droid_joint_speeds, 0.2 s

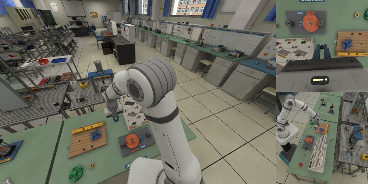R joints -50 25 110 2 50 16, 357 365 250, -8 -5 -100, -54 84 0, 11. Torso joints 595. Base. Camera 5 161 835, 75 10 -65, 13 -99 0

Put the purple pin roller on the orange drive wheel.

[0.00, 0.00, 0.00, 0.00, 0.00, 0.00, 1.00, 0.000, -0.143, -0.001, -0.28]
